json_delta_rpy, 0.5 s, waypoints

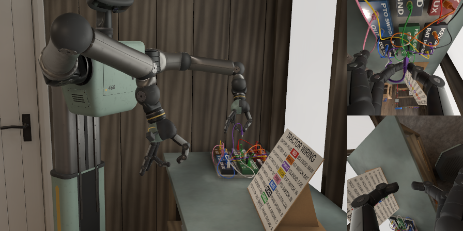R 456 -128 235, 36 10 -93, -88 -28 -37, 23, tips 0 -21 129, 23 102 130, 0 19 131, -23 103 129. L 356 623 194, 27 -38 -88, 88 47 6, 4, tips 0 12 144, 23 -78 145, 0 -9 146, -23 -78 145. Base. Camera 1072 -1072 606, -54 82 -19, 84 55 1

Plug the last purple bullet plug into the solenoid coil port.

{"right": {"position": {"x": -0.2, "y": -0.4, "z": 0.2}, "thumb": {"thumb_x": 0.0, "thumb_y": 0.1, "thumb_z": 0.0}, "index": {"index_x": 0.0, "index_y": -0.1, "index_z": 0.1}, "middle": {"middle_x": 0.0, "middle_y": 0.1, "middle_z": -0.1}, "ring": {"ring_x": 0.0, "ring_y": 0.0, "ring_z": 0.1}}, "left": {"position": {"x": -37.1, "y": 83.2, "z": -11.2}, "rotation": {"roll": 0.7, "pitch": 8.2, "yaw": 30.2}, "grip": 0.00, "thumb": {"thumb_x": 0.0, "thumb_y": -27.4, "thumb_z": -16.1}, "index": {"index_x": 0.0, "index_y": 0.3, "index_z": 0.1}, "middle": {"middle_x": 0.0, "middle_y": 40.7, "middle_z": -28.6}, "ring": {"ring_x": 0.0, "ring_y": -0.1, "ring_z": -0.1}}}
